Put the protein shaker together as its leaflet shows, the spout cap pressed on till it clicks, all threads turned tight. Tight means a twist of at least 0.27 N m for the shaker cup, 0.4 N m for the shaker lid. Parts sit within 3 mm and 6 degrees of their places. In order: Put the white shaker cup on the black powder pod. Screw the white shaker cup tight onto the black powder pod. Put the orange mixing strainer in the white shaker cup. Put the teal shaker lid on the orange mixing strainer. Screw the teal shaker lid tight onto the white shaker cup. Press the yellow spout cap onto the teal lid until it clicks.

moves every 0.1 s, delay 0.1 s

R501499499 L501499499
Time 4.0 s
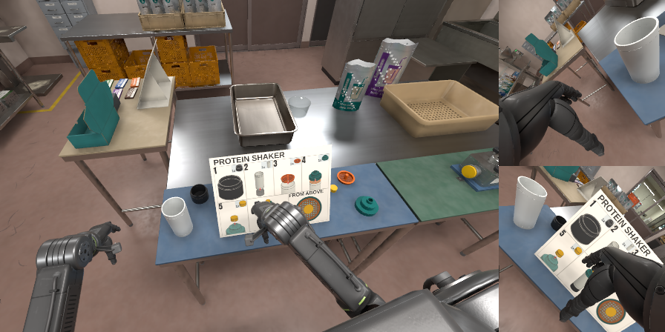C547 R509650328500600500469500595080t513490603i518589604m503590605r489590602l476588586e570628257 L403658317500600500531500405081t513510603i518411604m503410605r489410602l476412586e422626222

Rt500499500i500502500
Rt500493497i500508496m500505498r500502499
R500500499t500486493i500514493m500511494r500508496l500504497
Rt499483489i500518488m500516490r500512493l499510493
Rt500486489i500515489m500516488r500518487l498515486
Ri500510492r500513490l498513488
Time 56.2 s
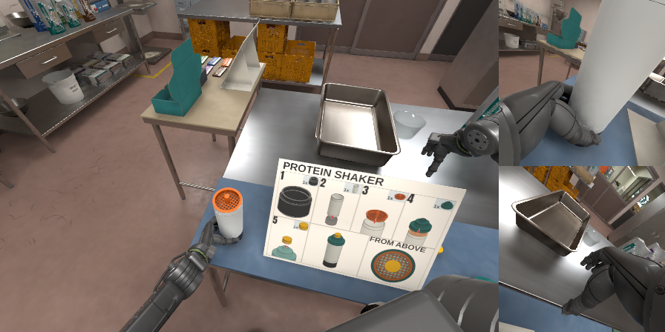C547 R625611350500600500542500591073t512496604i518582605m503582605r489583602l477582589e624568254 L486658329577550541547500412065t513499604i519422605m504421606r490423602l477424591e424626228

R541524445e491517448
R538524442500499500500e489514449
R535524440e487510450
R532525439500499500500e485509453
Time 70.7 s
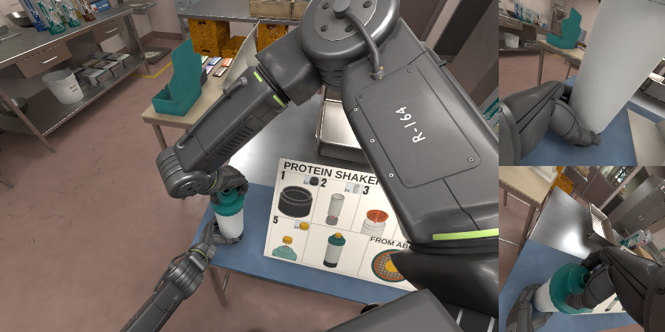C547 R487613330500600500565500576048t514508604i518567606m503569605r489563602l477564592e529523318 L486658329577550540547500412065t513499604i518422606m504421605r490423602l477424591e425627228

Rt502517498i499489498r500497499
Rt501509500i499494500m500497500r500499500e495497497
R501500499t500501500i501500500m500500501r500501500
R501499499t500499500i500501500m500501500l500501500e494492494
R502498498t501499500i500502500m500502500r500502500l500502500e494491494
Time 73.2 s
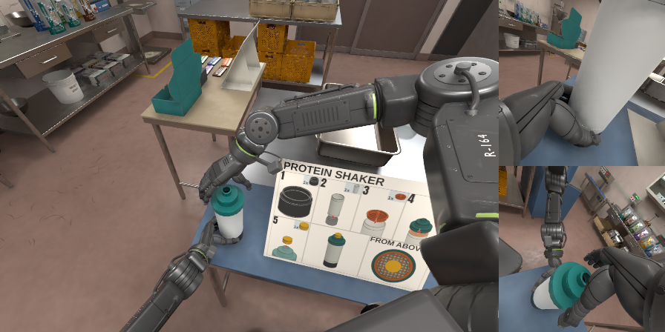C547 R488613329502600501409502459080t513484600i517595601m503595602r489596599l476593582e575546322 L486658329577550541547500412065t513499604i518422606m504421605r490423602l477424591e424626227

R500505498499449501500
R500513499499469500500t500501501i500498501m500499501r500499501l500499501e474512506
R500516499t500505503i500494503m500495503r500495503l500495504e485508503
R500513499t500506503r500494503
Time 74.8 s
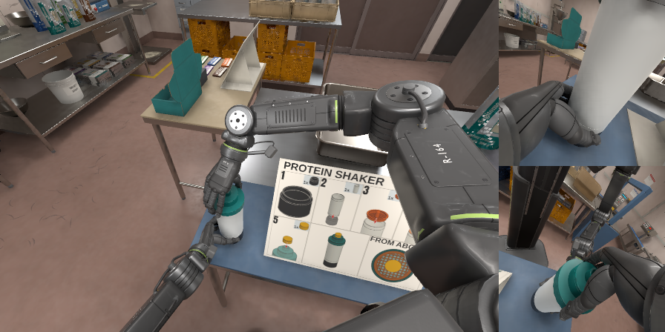C547 R487618329500600500439500421080t513491603i518587605m503584605r489581602l477581589e566554326 L486658329577550541547500412065t513499604i518422606m504421605r490423602l477424591e425627228

R499505501500559500500t501536502r500495500e524473491
R499505501500552501500e511467493
R500505501500546500500e498459495
R501505499500542500500t501537502r500499500e496468496
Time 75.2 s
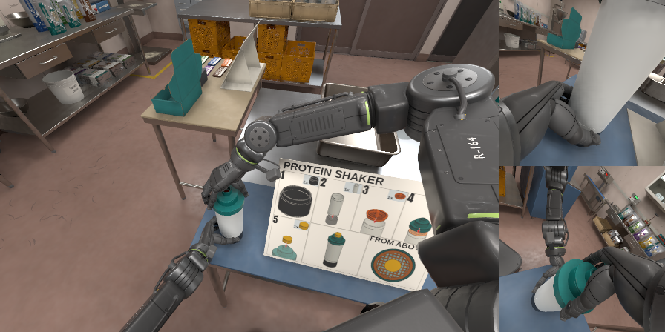C547 R487618329501600500403501474080t513490603i518586605m503583606r489580602l477581589e575546323 L486658330577550541547500412065t513499604i518422606m504421605r490423602l477424591e425627228

R501505498500541500500e502494498
R500505499500540500500e508517500
R501505501500544500500m501491500r501497501
R501504502501552499500
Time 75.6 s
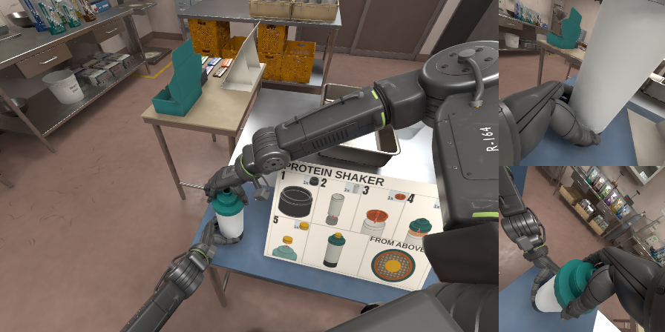C547 R487619329500600500402500520080t511491603i518587605m503584606r489581602l477581589e576541321 L487659329577550541547500412065t513499604i518422606m504421605r490423602l477424591e425627228

R500504502501560499500i499479503m500491500r501495501e485532508
R500504502501564500500e470519512
R500504501500566500500e451501514 Le501502499
R501504501500566500500e434480512
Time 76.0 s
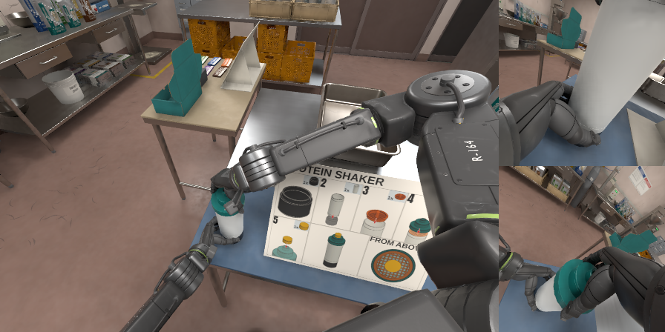C547 R487618329500600500432500573080t512491603i518587605m503584606r490580602l477581589e574550323 L487658329577550540547500412065t513499604i518422606m504421605r490423602l477424591e425627228

R501504500500566499500e417458505
R501504500501566498500e409444495
R502504500501566498500t501537502i499479503m501491500r500497500e410445485
R503504500500566498500e421459480
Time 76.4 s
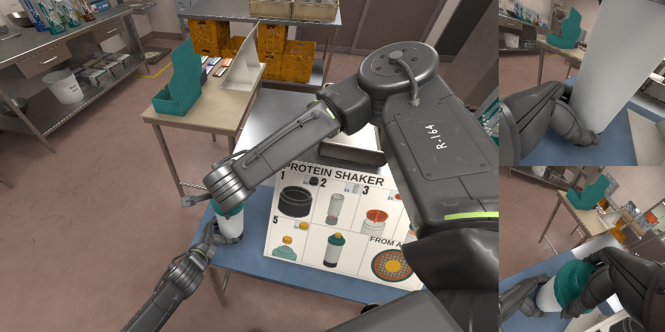C547 R486618330499600499499501600080t512491603i518587605m503584605r489580603l477581589e551539326 L486658329577550540547500412065t513499604i518422606m504421605r490423602l477424591e425627228

R502503500500559499500e439475481
R501503499500540499500
hold
hold
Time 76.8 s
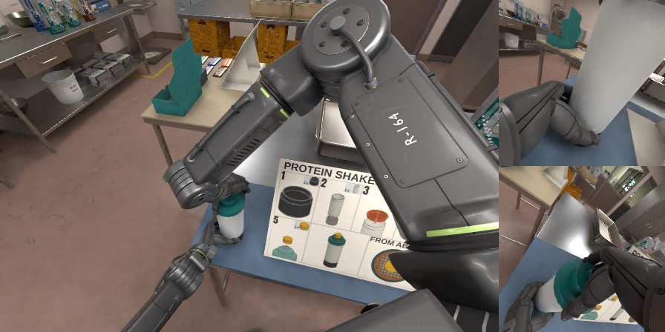C547 R487619330500600501561499579080t511491603i519586605m504584606r489580602l477581589e530528320 L487658329577550540547500412065t513499604i518422606m504421605r490423602l477424591e426627228

hold
hold
R501503498t502531503i498484503m500492500e497497498
R501502498t501513503i499493502m500497500r500498500e495494496
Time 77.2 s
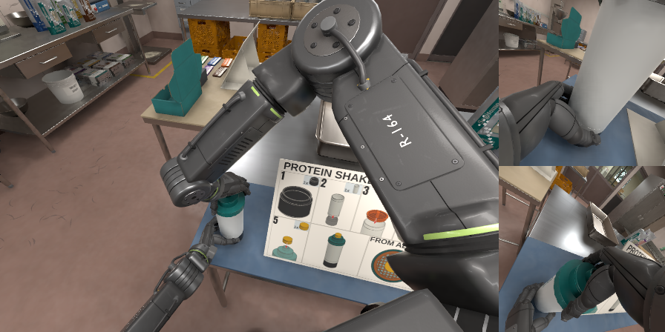C547 R487619330500600501566499576080t511491603i519586605m504584606r489580602l477581589e528527320 L487658329577550540547500412065t513499604i518422606m504421605r490423602l477424591e425627227

R501501498t500499500i500501500m500501500r500501500e495492495
R501500499499497500500l500501499e495491494
R500499499499480500500t500499500i500502499m500502500r500502500l500502499e505490497 Lt499463495
R500499499499460500500i500502499m500502500r500503500l500503499
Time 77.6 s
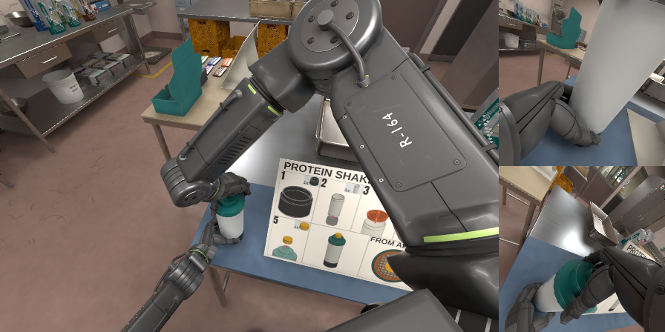C547 R487619330500600500565500576080t511488602i519588605m504586605r489581602l477581589e527525318 L487658329577550540547500412065t513499604i518422606m504421605r490423602l477424591e425627227

R500499498500445500500t500498499i500504498m500505499r500505500l500504498e538499510
R500500498500438500500t500493496i500511494m500508497r500513497l500508495e550505513
R500500497500435501500i499513493m500507497e565516516
R500500497500434501500t501497498i499510493l499508495e578529515
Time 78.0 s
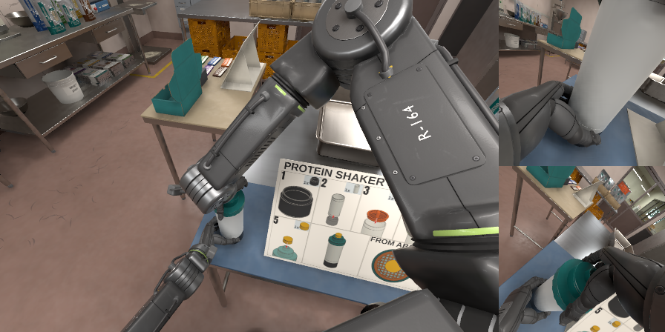C547 R487618330501600500518500598080t511485601i518591604m504591604r489588602l477585587e536523320 L487658329577550541547500412065t514499604i518422606m504421605r490423602l477424591e425627227

R500499497500434501500t501501500i500502498e586540511
R501499498500435501500i500496501l499504497e586545504
R502499499501435501500t500502501e573539496
R503499500501436501500m499501500e555526492
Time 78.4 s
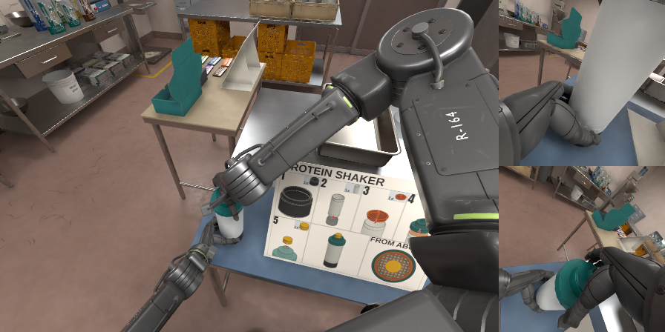C547 R486619329502600499447502585080t512483600i518597600m504595602r489595599l476592583e561534323 L486658329577550541547500412065t514499604i518422606m504421605r490423602l477424591e425627227

R502499500501443502500l500502498e535512492
R500498500500452503500
R500498501499458503500e497483497
R499498502500461502500l499503498e500498500
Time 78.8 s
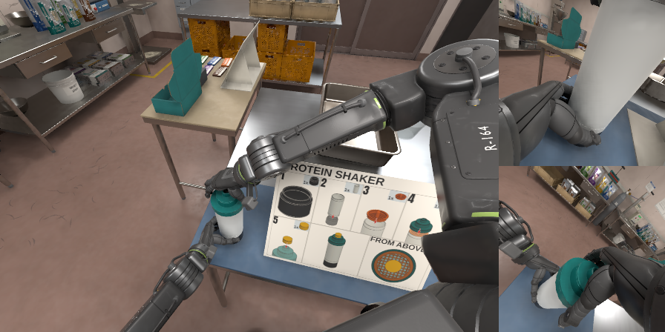C547 R487619328502600500406502533080t512484600i518595601m503596602r489596599l477592583e574539321 L486658329577550541547500412065t514499604i518422606m504421605r490423602l477424591e425627227

R499498502500460502500e506527503
R499498501500459501500
R501499499499452501500l500499500
R501499499499445501500t501501500m500499500r500499500l500498502
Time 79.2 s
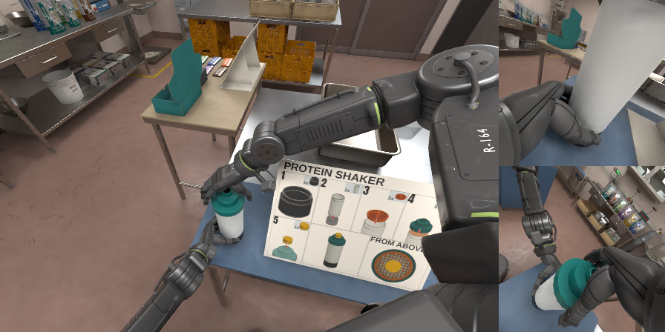C547 R487619329502600500401502488080t512484600i518595601m503596602r489596599l476594581e575543322 L486658329577550541547500412065t514499604i518422606m504421605r490423602l477424591e425627227

R501499499499439501500t501505503i500496503m500494503r500494503l500495504
R500499499499436502500r500495503l500495504e462522511
R500499499499448501500i500494503m500495502r500496502l501495503
R499500499499467501500t500506502i500493503m500495501r500495501l501495503
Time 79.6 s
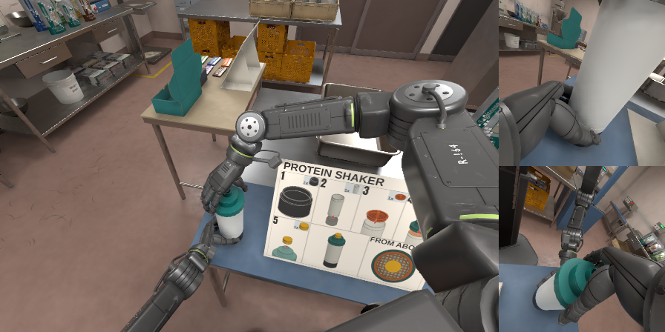C547 R488619329501600500428501430080t513487602i518593603m503591605r489591602l476590585e569554324 L486658329577550541547500412065t514499604i518422606m504421605r490423602l477424591e425627227

R500501499i500494502m500495500r500494500
R500502499t499500500i500499500m500495500l500499501
R501503499i500501500m500495500r500495500l500498501
Rm500495500r500495500l500496502
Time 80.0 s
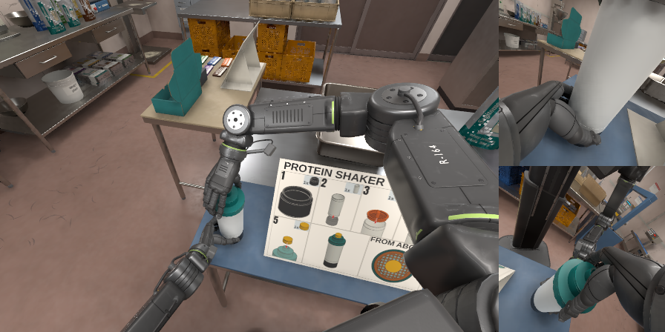C547 R488618329500600499451499413080t514488603i517588605m503585605r489585602l477585587e563556326 L486658329577550541547500412065t514499604i518422606m504421605r490423602l477424591e425627227

R500504500t499503501i500499500m501500500
R500504500t500517504i500491503m501497501r500498500
R500504500501514499500t500531505i500484504m500492501
R500503499501534499500t500539503i499480504m500488500e524494495
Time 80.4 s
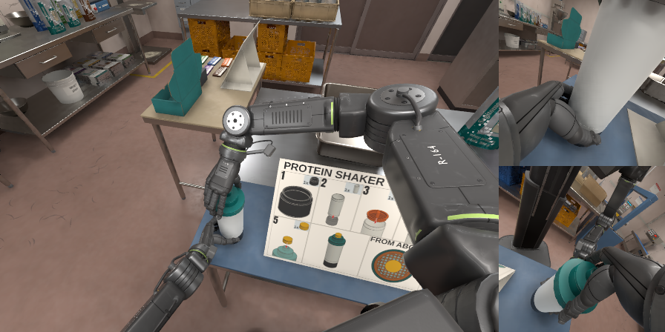C547 R488619329500600499451499413080t514488603i518587605m503585605r489581602l477582589e563556326 L486658329577550541547500412065t514499604i518422606m504421605r490423602l477424591e425627227

R500503499501553499500r500494501
R499504500501563500500i498479504e537479489
R499504500500562501500t501536502e528471490
R499503500500556501500r501495500
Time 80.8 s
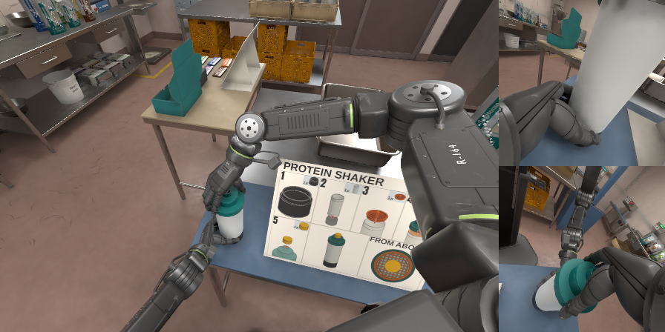C547 R487619329501600501417501445080t513491604i518588605m503584605r489580602l477581589e572552324 L486658329577550541547500412065t514499604i518422606m504421605r490423602l477424591e425627228

R500503500500550501500e503467495
R500504498499546500500e504486497
R500504498499546501500e512513497
R500503499500549501500e510529499
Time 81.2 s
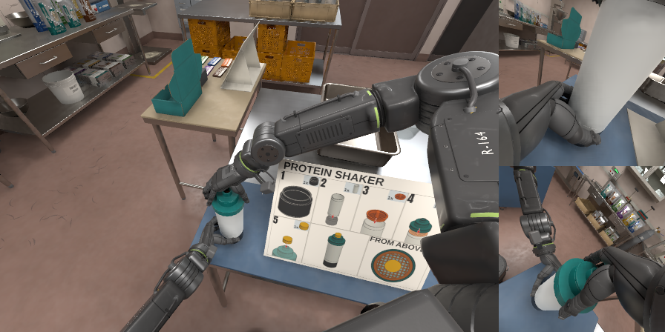C547 R487619329501600500400501502080t515491604i518588605m503584605r489580602l477581589e576543322 L487658329577550541547500412065t514499605i518422606m504421605r490423602l477424591e425627228

R500503501501555501500
R499503501501562500500
R499503501501566501500e472523511
R499503501501568501500e453505515 Lt497464495i498519500m501511500
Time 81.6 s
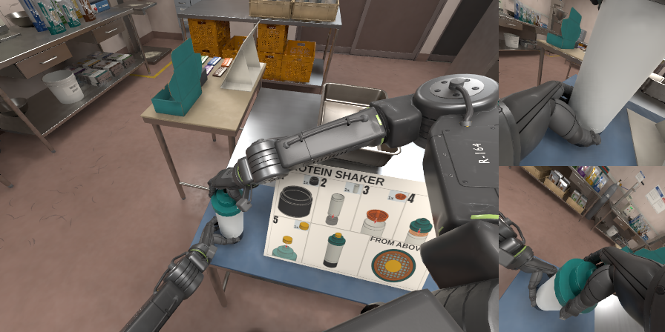C547 R487619329501600499418501557080t513491604i518588605m503584605r489580602l477581589e577551322 L486658329577550540547500412065t514499605i519422606m504421605r490423602l477424591e425627228

R499503500501568500500e433476515 Le501500500
R499503500501567499500e412445508
R501503500501567499500e404431496
R502502501501566498500e408436485
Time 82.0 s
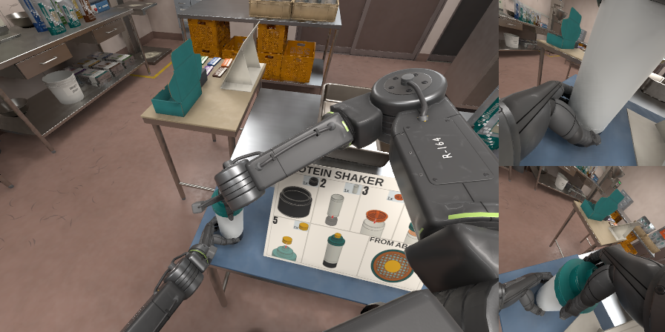C547 R486620329499600499480501598080t513492604i518588605m503585605r489581602l477581589e559547326 L486658329577550540547500412065t513499604i518422606m505421605r490423602l477424591e425627228

R503502501501557499500t502534502i498478503m501487500e428457482
R502503500501544499500e449477485
R502503500501534499500e465489489
R502503500500528499500e473494491
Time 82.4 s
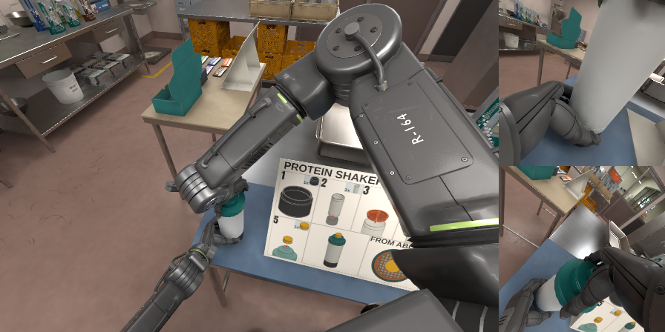C547 R487619330500600500544500590080t513492604i518586605m503585605r489581602l477581589e535530322 L487658329577550540547500412065t513499604i518422606m505421605r490423602l477424591e425627228

R501503500500520500500i498482503r501494501
hold
hold
hold
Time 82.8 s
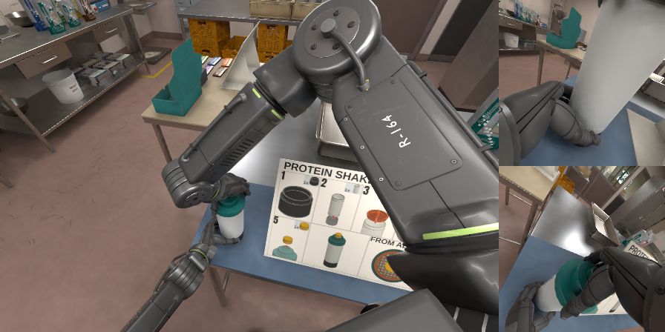C547 R487620330500600500565500576080t512492604i518586605m503585605r489581602l477581589e529528320 L487658329577550540546500411065t513499604i518422606m505421605r490423602l477424591e425627228

Rt504533502
R501503499
R501503499500502500500
R501503499500505500500e495501499
R501503499500510500500e491500497
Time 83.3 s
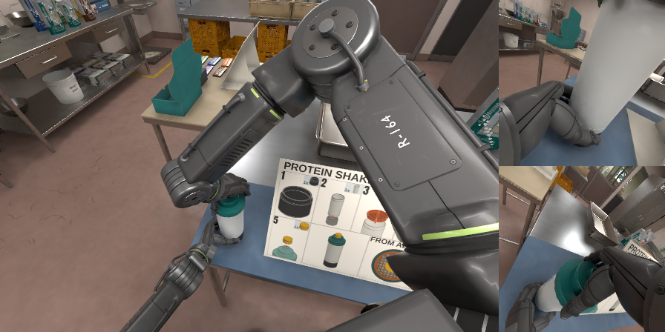C547 R487620330501600500566499576080t512492604i518586605m503585605r489581602l477581589e528528320 L487658329577550540546500411065t513499604i518422606m505421605r490423602l477424591e425626228

R501503499500517501500e487499495 Lt499464495m499511500r501506501
R501503499500523501500t505533502e487499495
R501503499500526501500e485500494
R501503499500523500500t508533502 Li498518499r500505500
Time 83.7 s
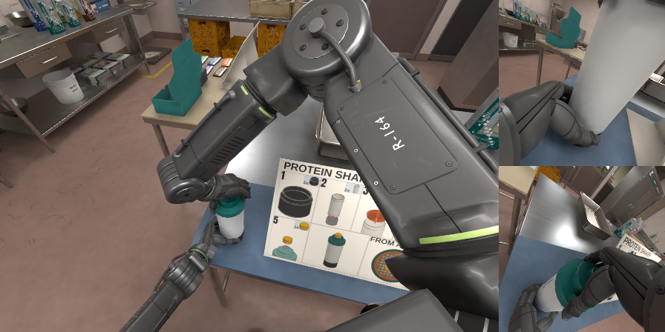C547 R487620330500600501578499563080t510492604i518586605m504585605r490582602l477581589e525527318 L487658329577550540546500411065t512500604i518423606m504421606r491423603l477424591e425626228

R501503500500516500500t511533503m498486501e491501497
Rt514533503i496481503
R501503499499506501500t516533503 Lt502463495i498517499m500510499
Rt518534503
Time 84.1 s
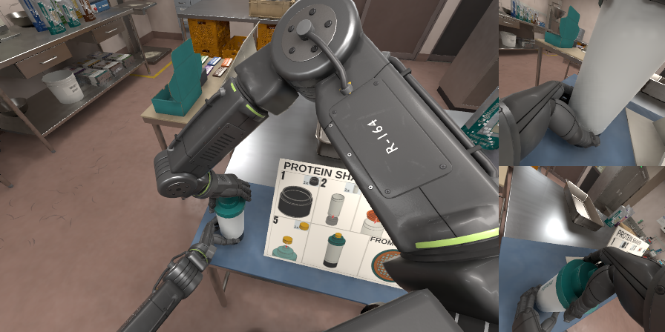C547 R487620330501600501586499551080t507491603i519585605m505585605r490582602l477581589e522527317 L487658329578550539545499411065t512500604i518423606m504421606r491423603l477424591e424626228

hold
R500504499500503501500t517534502i495482503r499493501
R500504499500496501500e494494495
R500504499500488501500t511527503i497485503m499489500r499494501e493489492
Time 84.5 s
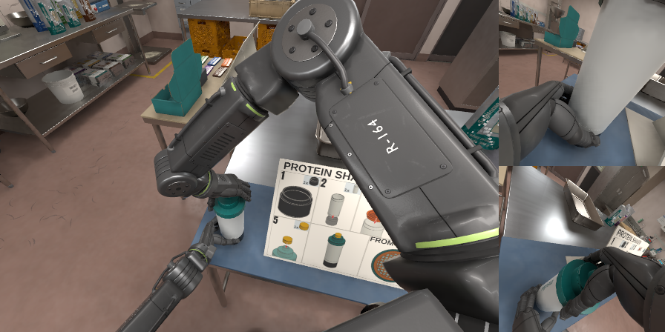C547 R487620330501600500586499551080t515492604i518586605m504585606r490582602l477581589e522526317 L487658329578550538545499410065t512500604i519423605m505422606r491423603l477424591e423626229

R501502499500488500500t497508502i500495501m500497500r501498500e495489493 Lt503462495
R501501499t492497499i502500500m501502500r502502500
Rt490497499i501501500m501503500r502503500l500501499
R501501499500499501500t492498499i501501499m501504500r501504500l500502499
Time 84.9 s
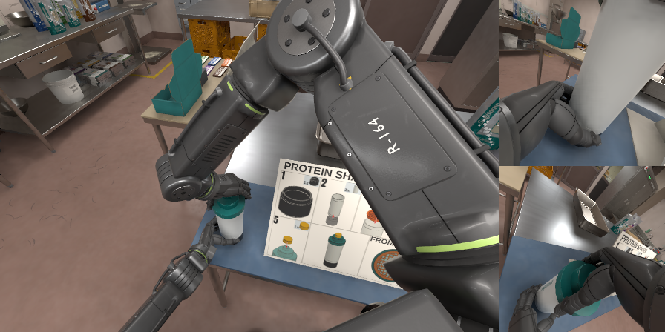C547 R487620330501600500579499561080t521490603i519587605m503585606r490582603l477581589e521523315 L487658329577550540546500411065t514500604i518423605m504422605r491424602l477424591e425626228

Rt493499499i500502499m501503500r500504500l500503499
R502500499500500501500t496497499i499504498m500505499r500507499l500505497
Rt498492496i498511494m500509496r500512496l500510493
Ri498510494r499510496l500510493
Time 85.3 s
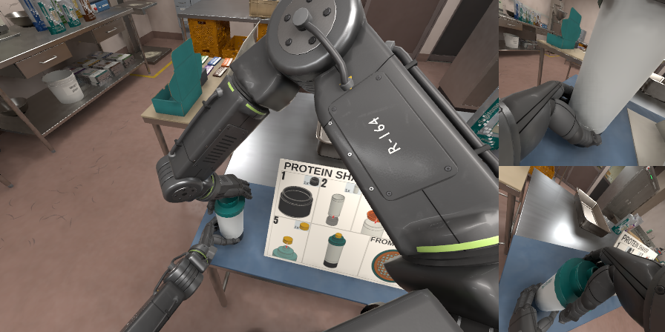C547 R487620330500600500579500562080t512486602i519591603m504590605r490588602l477585587e521523315 L487658329577550540547500412065t514500604i518423605m504422605r490424602l477424591e425627227

Rt501497498i499505497m499506497r499507496l499510493
hold
R501500501i500498501l499503498
Rl499502498
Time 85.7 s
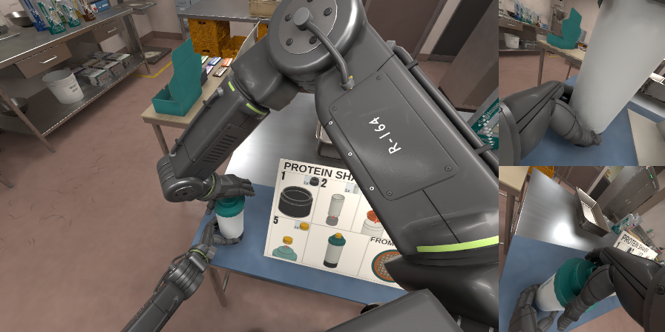C547 R487620330500600500579500561080t513482600i518598599m503597601r490597598l477594581e521523315 L487658329577550541547500412065t514500604i518423605m504422605r490424602l477424591e425627227

hold
Rl500501499
Rl500502498
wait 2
R501484499500492500500 Lt499463495r500505500
R501470499500485500500t500503501i500498501m500496502r500498501l499493505
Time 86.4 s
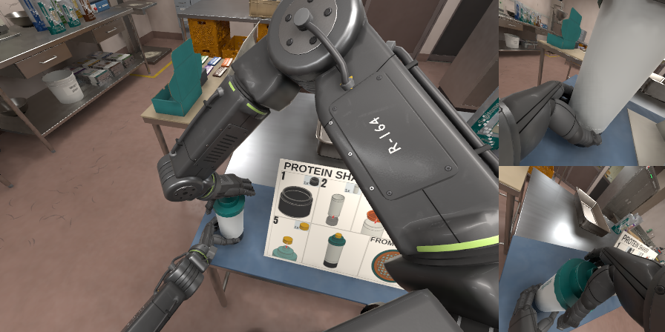C547 R488620330500600500579500562080t513482599i518597600m503597601r489598598l477593582e521523315 L487658329576550541547500412065t514500604i518423605m504422605r490424602l477424591e425627227

R502459501500482500500t500509504i500493504m500491504r500493505l500489507
R506458503500483500500t499512505i500490506m500487504r500489504l500487507e525468489
R514455511500482500500i500490505m500488502r500488503l500491505
R524453518500481500500t500510502i500489502m500489500r500488501l500491503
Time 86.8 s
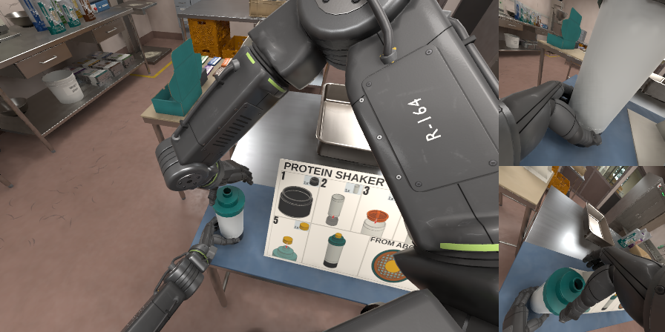C547 R488607331500600500565500576080t512490603i518589604m503587605r490589602l477581589e527514312 L487658329577550541547500412065t514500604i518423605m504422605r490424602l477424591e425627227

R536456526500480500500t500508501i500490501m500488500r500488500l500491502
R546462531500481500500i500489500m500488500r500488500
R553471534500482500500t500506499i500489499m500495500r500489500e573488491
R557478534500483500500t500510500i500491500m500495500r500495500e574497490
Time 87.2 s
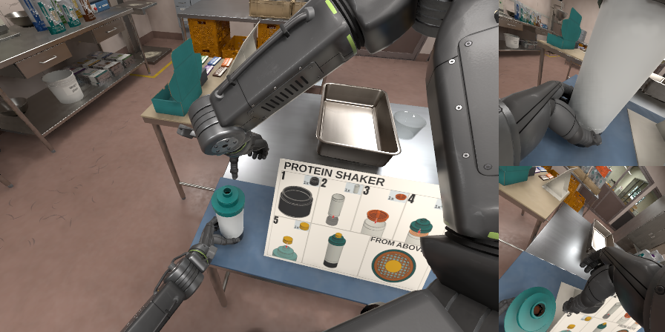C547 R500593339500600500547500588062t512500605i518576606m503573605r490574602l477571592e546505309 L487658329577550541547500412065t514500604i518423605m504422605r490424602l477424591e425627227

R559485533500485499500t500509500i500496500m500497500r500497500e581514493
R561490531500486499500t500503500i500498500e586531494 Lt498463495i500518500
R563494530501487499500t501512499i500491499m500494499e587543492
R565498528501488500500t500502500i500499500m500499500r500499500e585553486
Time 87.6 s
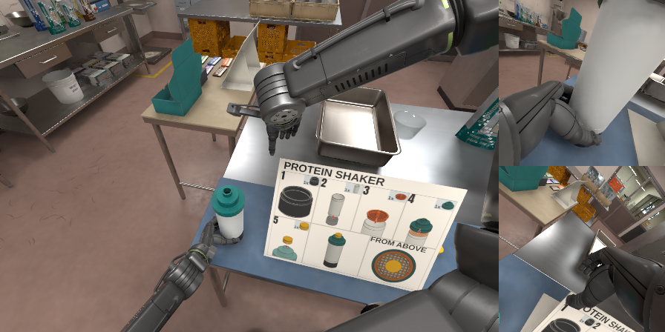C547 R519588350500600499530501595048t513508605i517569605m503569605r490570602l477571592e573507306 L486658329577550541547500412065t514500604i518423605m504422605r490424602l477424591e425627227

R566501526501489500500t500509499i500496500m500498500e579561481
R567503523500489500500t500496500i500504500m500502500e571568475
R567505521500490499500i500503500e561568470
R568508518501490499500e551565465
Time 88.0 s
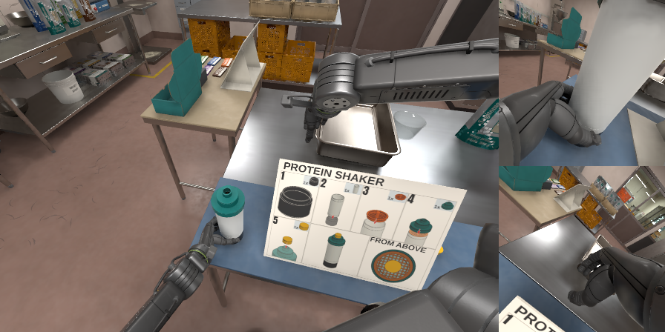C547 R541588359499600499517501599041t513514604i518566605m503568605r490569602l477571592e600526300 L486658329577550541547500412065t514500604i518422605m504421605r490424602l477424591e425627227

R569510515501491499500t500498500e541559463
R570511511501491499500e533550461
R570513507500491499500
R569514504500491499500
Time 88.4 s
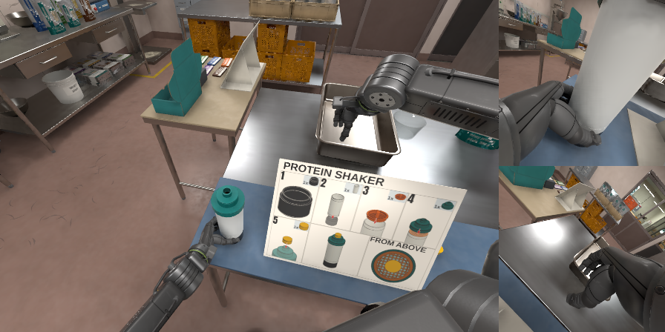C547 R563591364500600500506500600045t513510604i518568605m503568605r490569602l477571592e615546289 L486658329577550541547500412065t514500604i518422605m504421605r490424602l477424591e425627227

R568516500501491500500
R567518496501491500500
R567520491501491499500
R566522487500492499500
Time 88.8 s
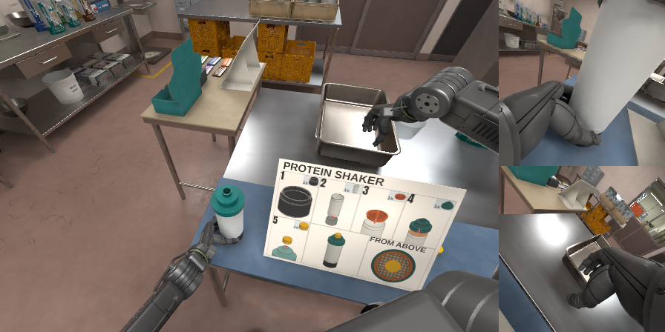C547 R586597364499600500496500600045t513510604i518568605m503568605r490569602l477571592e621558276 L486658329577550541547500412065t514500604i518422605m504421605r490424602l477424591e424627227

R563523482500492499500
R561525478500493499500
R558527473500493499500
R556529469500493499500
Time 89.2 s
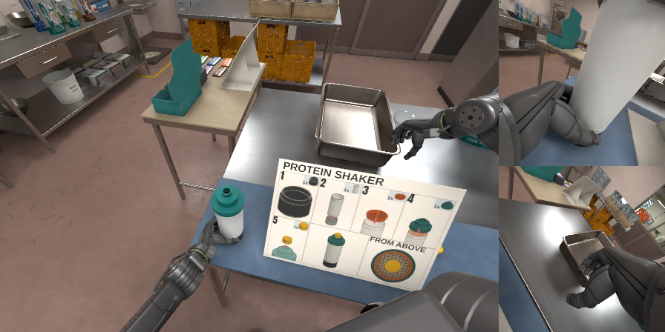C547 R607605359500600500487500599045t513510604i518568605m503568605r490569602l477571592e623566264 L486658329577550541547500412065t514500604i518422605m504421605r490424602l477424591e424627227

R552530464500493500500
R548532460500494500500
R542534456500494500500e496520465
R538536454500495499500e494520465
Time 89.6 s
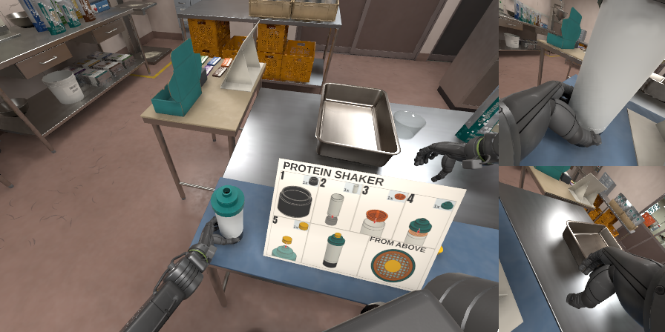C547 R624615347499600500479500598046t513510604i518568605m503568605r490569602l477571592e623572253 L486658329577550541547500412065t514500604i518422605m504421605r490424602l477424591e424627227

R533539452500495499500e492521466
R528541451500495499500e490521467
R523545451500496500500
R518548453500496500500
